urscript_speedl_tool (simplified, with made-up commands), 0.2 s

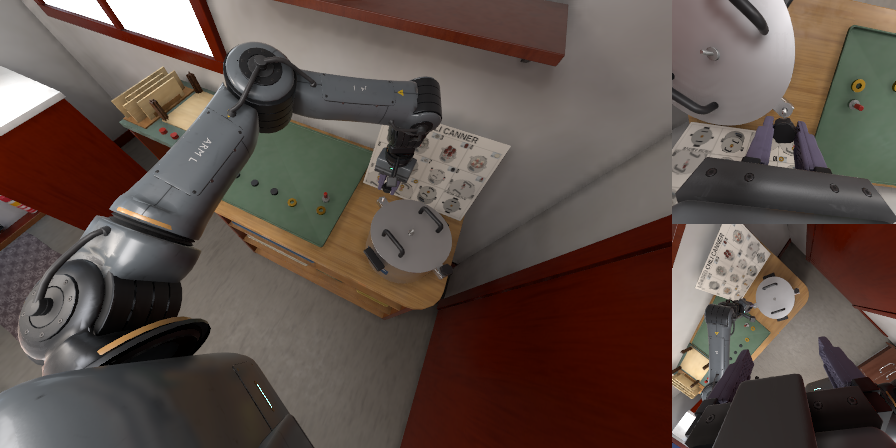R 220 45 126, 5 98 19, 41 16 -90, 94. L 159 561 414, 0 100 0, -88 0 47, 30. Base. Head 47 63. Camera 790, 0 89 46, 100 0 0

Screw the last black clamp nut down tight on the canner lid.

right: speedl(in_tool([0.000, 0.000, 0.000, 0.00, 0.00, 0.00]), a=5)
right: rq_move(0)
left: speedl(in_tool([-0.001, -0.003, 0.080, 0.00, 0.00, 0.00]), a=5)
left: rq_move(254)
set_base([0.000, 0.000, 0.00])
set_head([0.00, 0.00])
